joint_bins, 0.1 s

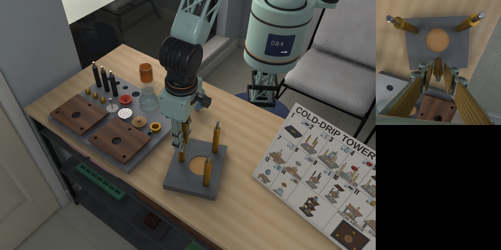R joints 27 52 86 0 42 83, 818 -405 960, 0 0 -100, 94 -34 0, 29. Torso joints 223. Base. Camera 1480 -336 1774, -67 -5 -74, -8 100 1

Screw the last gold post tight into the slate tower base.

128 128 128 128 128 97 42 128 128 128 128
